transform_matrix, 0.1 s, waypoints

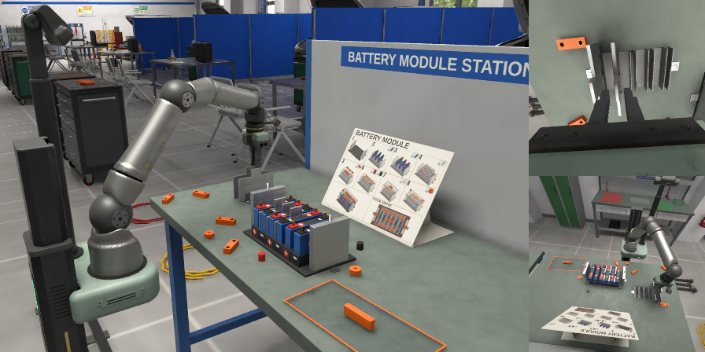R 611 174 143, -1 0 -100, -1 -100 0, 22. Base. Camera -237 -1271 634, 50 81 -31, 85 -53 -2
matrix: 1.000 -0.008 -0.005 0.611 -0.008 -1.000 0.003 0.174 -0.005 -0.003 -1.000 0.143; gripper: 0.022
base: 0.000 0.000 0.000

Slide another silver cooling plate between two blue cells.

matrix: 1.000 -0.003 -0.004 0.612 -0.003 -1.000 -0.003 0.175 -0.004 0.003 -1.000 0.133
